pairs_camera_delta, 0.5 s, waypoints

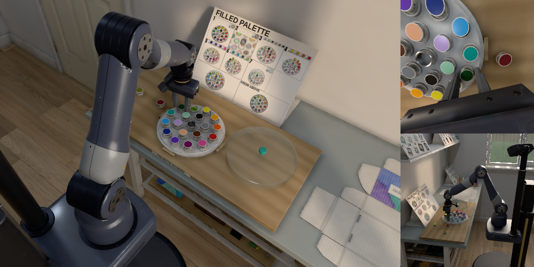R -68 -101 1137, -6 64 76, -90 -36 24, 33. Base. Camera 867, 6 -64 -76

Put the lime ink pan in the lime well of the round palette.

position x=-9 y=-74 z=+33 rotation rx=-0.3 ry=+4.4 rz=+5.4 grip=+5 | base forward=+0 left=+0 turn_left=+0.0
